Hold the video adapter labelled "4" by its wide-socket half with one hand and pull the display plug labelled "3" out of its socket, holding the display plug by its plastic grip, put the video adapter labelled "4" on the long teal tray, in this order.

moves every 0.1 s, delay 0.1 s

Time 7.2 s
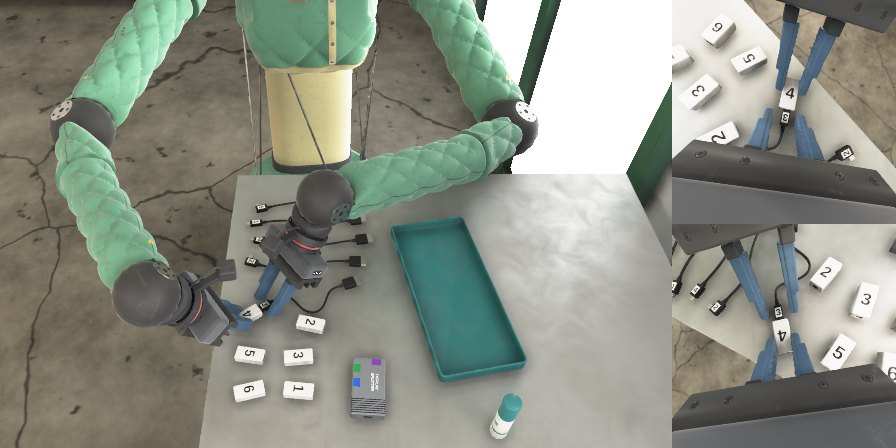C548 R463709382546582535560500420021e380681475 L471709388455582466439500580031e589692488

L501498502
hold
R501498502
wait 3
L502499502
L504499503
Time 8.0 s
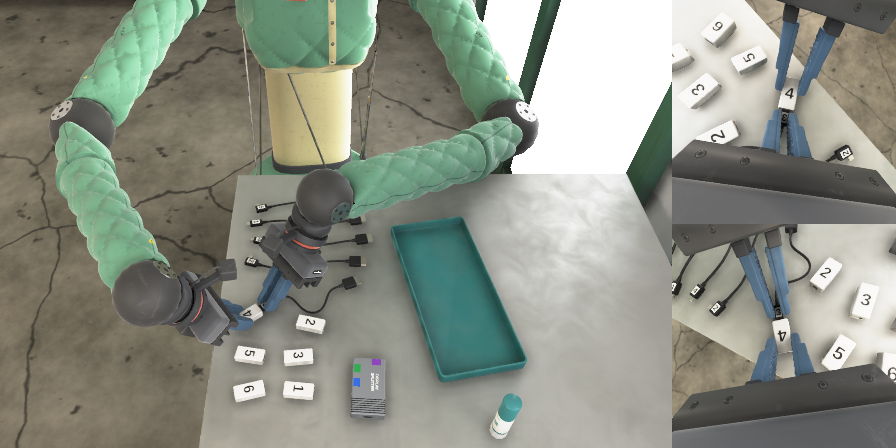C548 R463709382546582535560500420021e380682475 L471709388454582466439500579010e590692488

L507499505
L508498506500500500500
R498498499499500501500 L510499507
L511499508
L510499508
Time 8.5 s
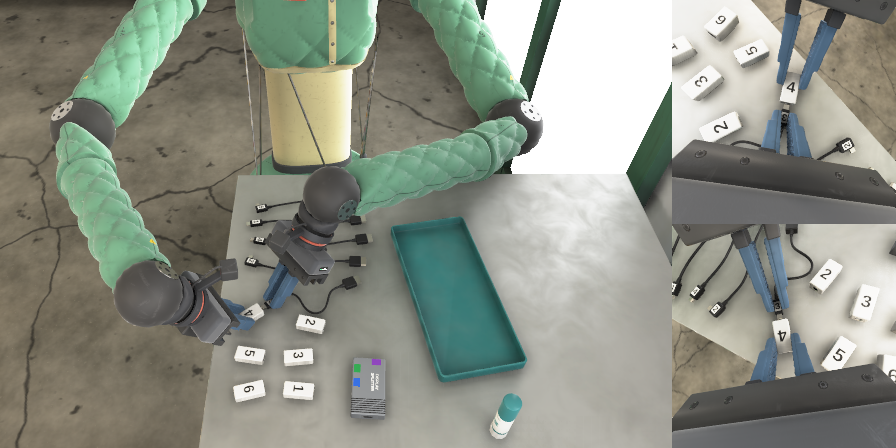C548 R463709381546582534560500420021e380681475 L475709390454582465439500579010e593693490

L507499506
R501498502 L504499504
hold
hold
hold
L501498501500500500521
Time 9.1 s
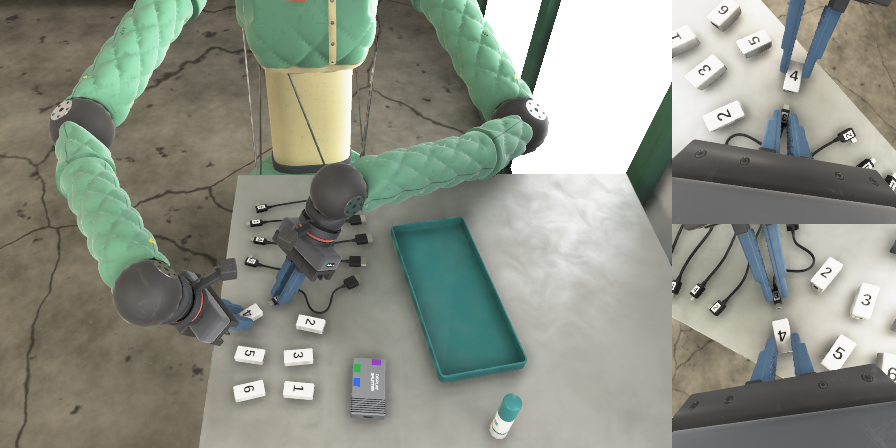C548 R463709382546582535560500420021e380681475 L476709392454582465439500579010e595693490

R501498501
hold
hold
hold
hold
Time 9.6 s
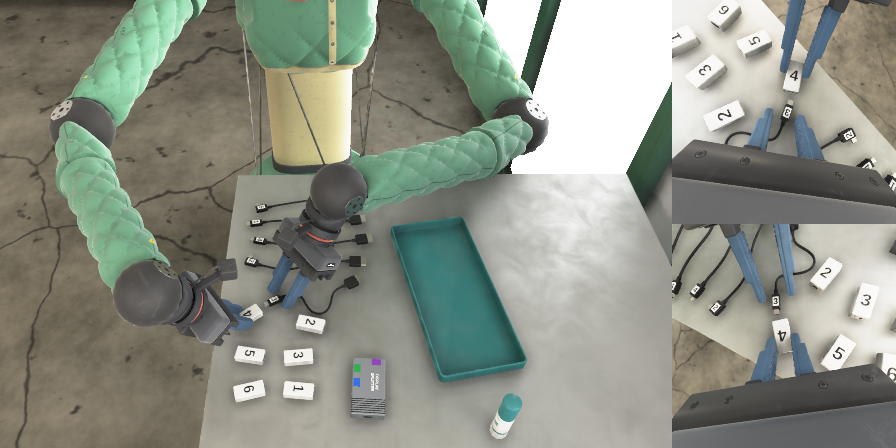C548 R463709382546582535560500420021e380681475 L477709391455582465439500579031e595693490

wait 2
R501494502 L504492504
R502488502 L508484508
R507478503 L515472514499497500500
R514471505500502500500 L522464521500493500500
R527467507500508500500 L527459527500489501500
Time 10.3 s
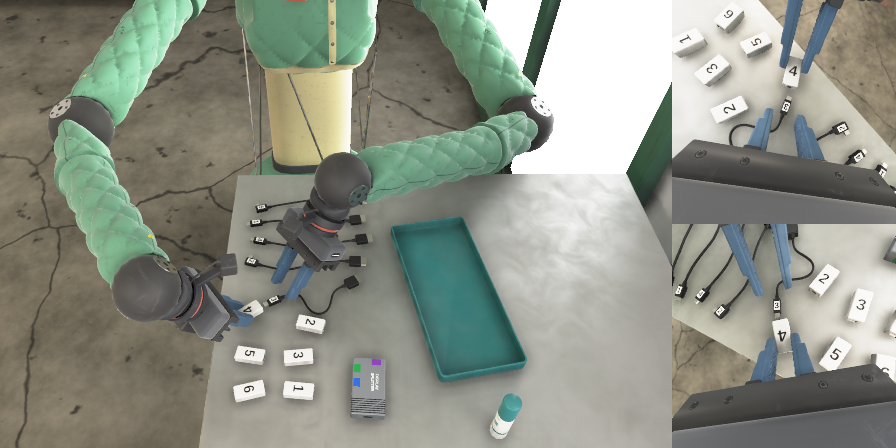C548 R465703382546582534560500420021e381679474 L481702395456582464437500578031e602689492

R537467509500513500500 L529460531500486500500
R546471510500515500500 L530465535500485500500
R550476511500516500500 L531467537500484500500
R553482511500517500500 L532471539500484500500
R554485512500517499500 L532473541501484500500
